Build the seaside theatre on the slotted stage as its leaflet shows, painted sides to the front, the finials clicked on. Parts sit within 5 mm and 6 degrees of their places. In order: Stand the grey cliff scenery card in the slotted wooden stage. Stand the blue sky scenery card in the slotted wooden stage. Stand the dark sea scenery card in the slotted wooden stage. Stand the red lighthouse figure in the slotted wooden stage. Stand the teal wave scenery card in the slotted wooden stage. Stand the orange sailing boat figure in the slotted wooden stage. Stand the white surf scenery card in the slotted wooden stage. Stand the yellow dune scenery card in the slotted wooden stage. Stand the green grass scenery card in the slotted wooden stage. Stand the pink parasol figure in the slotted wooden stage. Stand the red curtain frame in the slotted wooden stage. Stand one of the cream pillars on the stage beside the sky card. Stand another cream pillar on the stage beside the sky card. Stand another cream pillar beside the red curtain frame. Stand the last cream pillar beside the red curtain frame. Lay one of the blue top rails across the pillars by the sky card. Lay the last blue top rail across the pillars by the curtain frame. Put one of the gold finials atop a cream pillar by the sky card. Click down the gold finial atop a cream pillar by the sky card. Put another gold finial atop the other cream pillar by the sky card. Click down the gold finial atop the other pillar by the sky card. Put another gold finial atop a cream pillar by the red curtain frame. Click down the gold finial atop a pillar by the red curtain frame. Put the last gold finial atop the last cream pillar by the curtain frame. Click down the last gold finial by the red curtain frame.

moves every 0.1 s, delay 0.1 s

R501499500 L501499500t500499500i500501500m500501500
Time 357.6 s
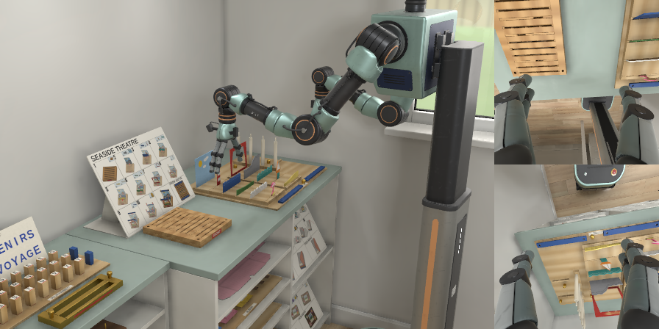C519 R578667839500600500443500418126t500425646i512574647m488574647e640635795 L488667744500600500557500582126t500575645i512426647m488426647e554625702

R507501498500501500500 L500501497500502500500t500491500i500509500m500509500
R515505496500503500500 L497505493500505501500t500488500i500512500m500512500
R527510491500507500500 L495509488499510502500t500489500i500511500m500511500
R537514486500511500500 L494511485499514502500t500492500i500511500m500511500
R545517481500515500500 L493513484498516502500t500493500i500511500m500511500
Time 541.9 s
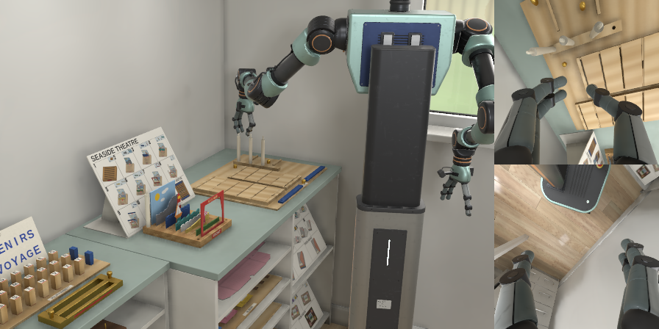C519 R688703741500600500478500597126t500425646i512574647m488574647e684607671 L505674871495600506566508425032t500525646i512476647m488476647e524615790

L546498520498504499500
L536498515499503500500
L520498508
L508499502500501500500
hold
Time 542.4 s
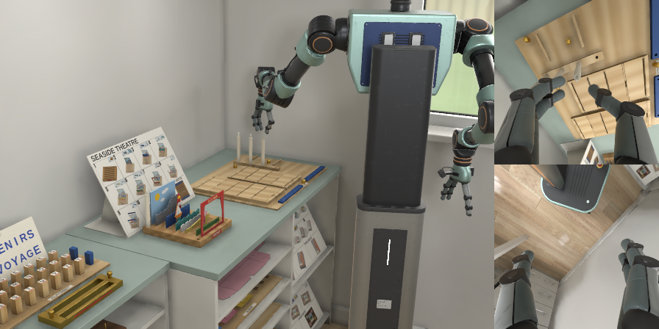C519 R689703741500600500478500597126t500425646i512574647m488574647e684607671 L522673879496600504562506421035t500526645i512475647m488475647e534616797

hold
hold
hold
L501506499t500496500i500505500m500505500
L500515499t500495500
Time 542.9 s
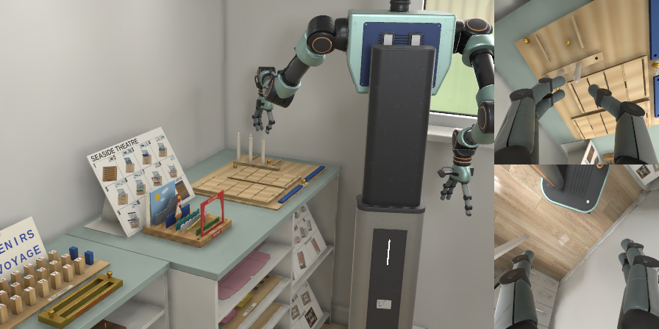C519 R688703741500600500478500597126t500425646i512574647m488574647e684607671 L522674879496600504561505421035t500526645i512475647m488475647e535616797

L500522498i500505500m500506500
L500524499t500495500i500505500m500506500
L501522499t500495500i500505500m500506500
L501515499i500505500m500506500
L501508499t500495500i500506500m500506500
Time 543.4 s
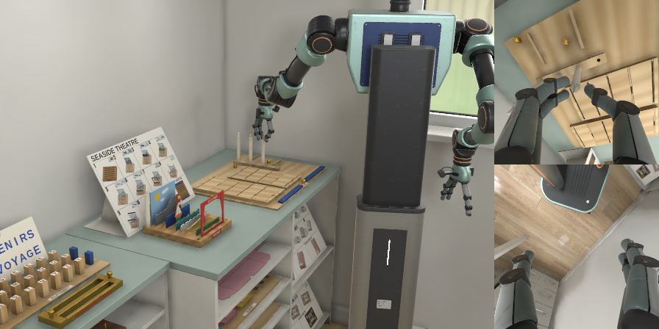C519 R688703741500600500478500597126t500425646i512574647m488574647e684607671 L522685879497600504561505421018t500518645i512483647m488483647e537617798

Lt500495500i500506500m500506500
Li500506500m500506500
Lt500495500i500506500m500506500
L500498499t500501500i500506499m500506499
Lt500498499i500502499m500503499
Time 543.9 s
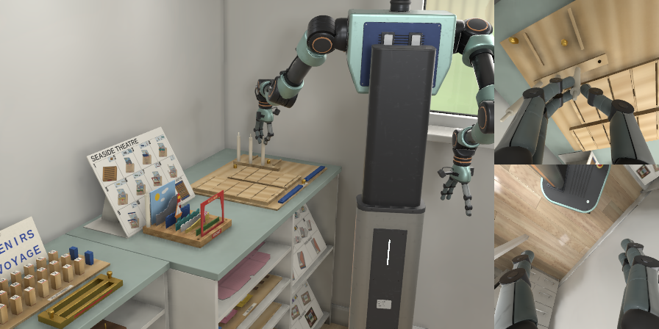C519 R688703741500600500478500597126t500425646i512574647m488574647e684607671 L523687879497600504561505421006t500514646i512490647m488490648e538617799

Lt500493497i500504497m500504497
L500498499t500488495i500505497m500506497
L500494499i500506497
L501490499m500508497
L501484498i500507498
